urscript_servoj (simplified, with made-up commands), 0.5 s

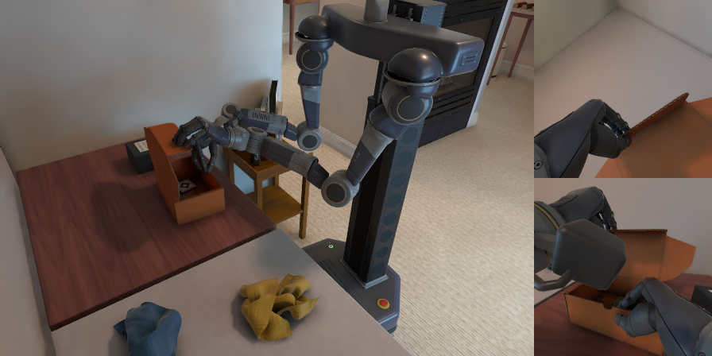R joints 38 3 -12 100 62 -69 -25, 489 -183 73, 24 66 -71, 94 3 35, 0, tips 15 38 124, 21 52 126, 4 50 125, -12 47 122, -26 51 109. L joints -32 30 -27 73 -94 -57 91, 580 -116 232, 95 0 -30, -30 0 -95, 0, tips 16 -39 124, 22 -53 126, 4 -53 125, -12 -52 122, -27 -49 108. Torso joints 544. Base. Camera 786 837 748, -38 -74 -56, -89 46 0
right: servoj([0.6561, 0.0567, -0.2134, 1.7488, 1.0737, -1.2040, -0.4293])
right: rq_move(255)
right: set_thumb([0.015, 0.038, 0.124])
right: set_index([0.021, 0.052, 0.126])
right: set_middle([0.004, 0.050, 0.125])
right: set_ring([-0.012, 0.047, 0.122])
right: set_little([-0.026, 0.051, 0.109])
left: servoj([-0.5525, 0.5152, -0.4728, 1.2823, -1.6397, -0.9929, 1.5862])
left: rq_move(255)
left: set_thumb([0.016, -0.039, 0.124])
left: set_index([0.022, -0.053, 0.126])
left: set_middle([0.004, -0.053, 0.125])
left: set_ring([-0.012, -0.052, 0.122])
left: set_little([-0.027, -0.049, 0.108])
set_torso([0.544])
set_base([0.000, 0.000, 0.0000])

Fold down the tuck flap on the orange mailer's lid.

right: servoj([0.6582, 0.0515, -0.2100, 1.7382, 1.0856, -1.1963, -0.4245])
right: set_thumb([0.018, 0.058, 0.117])
right: set_index([0.019, 0.038, 0.120])
right: set_middle([0.004, 0.045, 0.123])
right: set_ring([-0.012, 0.045, 0.120])
right: set_little([-0.031, 0.051, 0.109])
left: servoj([-0.5516, 0.5298, -0.4448, 1.2235, -1.5593, -0.9684, 1.5773])
left: rq_move(228)
left: set_thumb([0.016, -0.032, 0.124])
left: set_index([0.022, -0.062, 0.126])
left: set_middle([0.004, -0.060, 0.124])
left: set_ring([-0.013, -0.061, 0.122])
left: set_little([-0.027, -0.057, 0.109])
set_base([0.000, 0.000, 0.0001])
